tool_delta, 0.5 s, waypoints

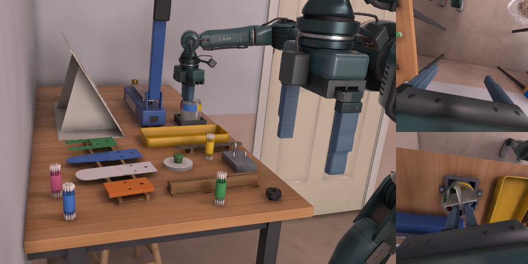R -13 361 1368, 1 100 1, 63 0 -78, 14. L 148 172 487, 0 100 0, 27 0 -96, 110. Base. Camera 438, 2 32 95, 100 -6 0

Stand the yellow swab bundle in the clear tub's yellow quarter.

R504508467500500497528 L500500500 B500500500
